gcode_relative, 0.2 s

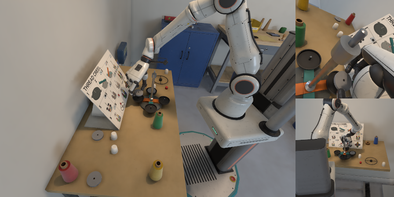R 521 -243 81, -1 -1 -100, 77 64 -1, 31, tips 22 30 161, 22 102 162, 9 63 96, -14 57 86, -30 57 77. Base. Camera 634 458 666, -18 -72 -66, -98 18 8

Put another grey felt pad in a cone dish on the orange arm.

G91 G1 X2.3 Y5.8 Z-8.9 A-0.2 B0.0 C0.4 S15.7
